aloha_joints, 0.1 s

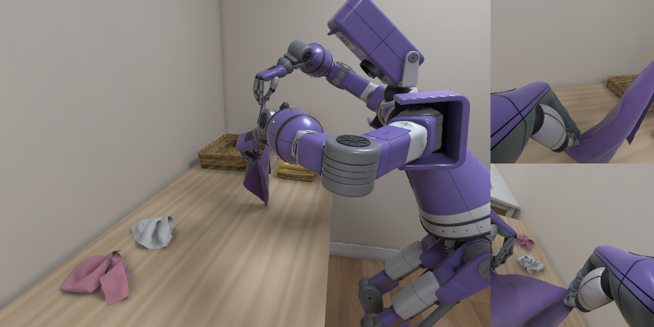R joints 147 54 -86 113 89 -63 29, 520 -105 1188, 24 9 -97, 78 58 25, 0, tips 15 42 124, 17 52 126, 3 46 125, -12 47 122. L joints 114 64 -80 122 78 -42 71, 500 77 1046, -6 -67 -74, -99 13 -3, 0, tips 10 -39 124, 18 -47 124, 5 -50 126, -13 -47 122. Torso joints 396. Base. Camera 264 1041 1333, 26 -92 -30, -96 -27 -3
[1.991, 1.113, -1.402, 2.136, 1.368, -0.731, 1.232, 0.00, 0.010, -0.039, 0.124, 0.018, -0.047, 0.124, 0.005, -0.050, 0.126, -0.013, -0.047, 0.122, 2.560, 0.938, -1.509, 1.970, 1.551, -1.093, 0.507, 0.00, 0.015, 0.042, 0.124, 0.017, 0.052, 0.126, 0.003, 0.046, 0.125, -0.012, 0.047, 0.122, 0.396, 0.000, 0.000, 0.000]

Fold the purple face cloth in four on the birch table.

[2.079, 1.109, -1.386, 2.179, 1.320, -0.898, 1.281, 0.00, 0.018, -0.062, 0.114, 0.020, -0.036, 0.119, 0.005, -0.041, 0.121, -0.013, -0.047, 0.122, 2.575, 0.948, -1.523, 2.036, 1.474, -1.146, 0.672, 0.00, 0.017, 0.065, 0.115, 0.020, 0.035, 0.119, 0.005, 0.041, 0.122, -0.012, 0.047, 0.121, 0.395, 0.000, 0.000, 0.000]
